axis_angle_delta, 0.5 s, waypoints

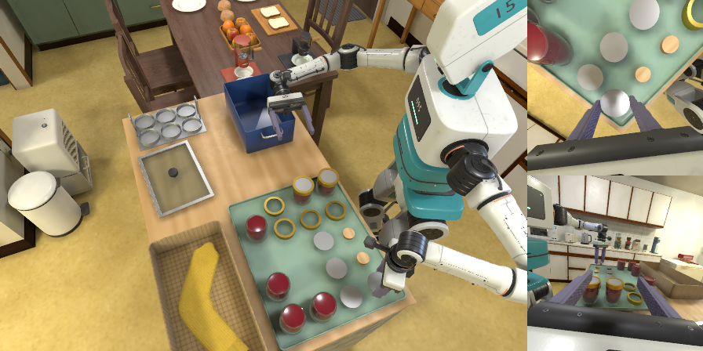R 503 -11 184, -30 95 -8, 95 31 0, 104. L 232 450 63, 1 0 -100, -26 -97 -1, 65. Base. Camera 553 795 1068, 4 -57 -82, -100 -8 0

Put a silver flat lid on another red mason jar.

right position: 0.1 0.0 -0.1
left position: 10.2 5.0 5.6; rotation: 0.00 0.00 1.00 35.9; gripper: 5.9
base: 0.0 0.0 0.0
